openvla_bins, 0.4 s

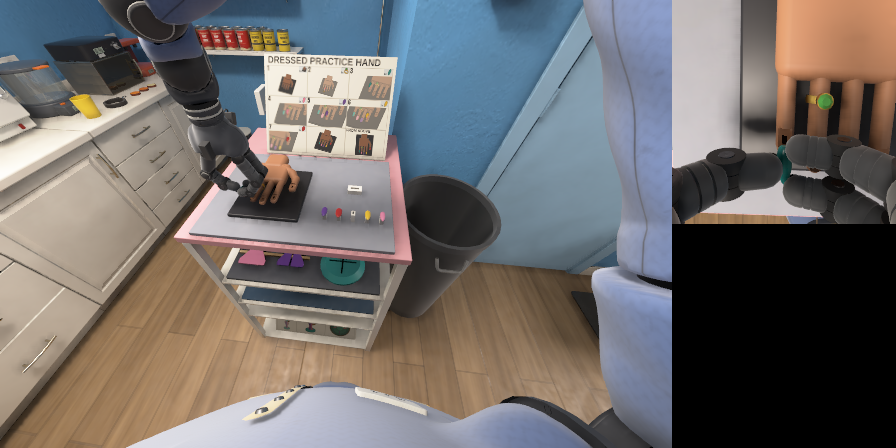R -231 -83 548, 1 62 79, 99 10 -9, 1, tips 0 -13 158, 15 10 160, -15 10 160. Camera 432, 0 -67 -74

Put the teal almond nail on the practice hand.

129 132 138 129 129 129 0 128 128 128 128 128 128 128 128 128
